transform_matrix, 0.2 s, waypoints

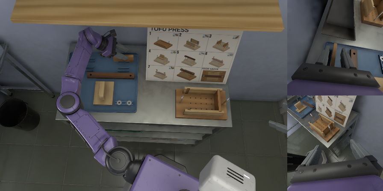R 506 -238 208, 22 73 -64, 96 -29 0, 94. L 544 494 81, 32 -68 -66, -91 -42 0, 38. Base. Camera 64 145 1048, 31 16 -94, 44 -90 -1
right matrix: 0.191 0.956 0.224 0.506 0.614 -0.294 0.732 -0.238 0.766 -0.002 -0.643 0.208; gripper: 0.094
left matrix: 0.281 -0.906 0.317 0.544 -0.595 -0.423 -0.683 0.494 0.753 0.003 -0.658 0.081; gripper: 0.038
base: 0.000 0.000 0.000

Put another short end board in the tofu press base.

right matrix: 0.190 0.955 0.228 0.506 0.610 -0.296 0.735 -0.238 0.769 0.000 -0.639 0.208
left matrix: 0.284 -0.904 0.320 0.545 -0.596 -0.428 -0.680 0.495 0.751 0.002 -0.660 0.052
base: 0.000 0.000 -0.001
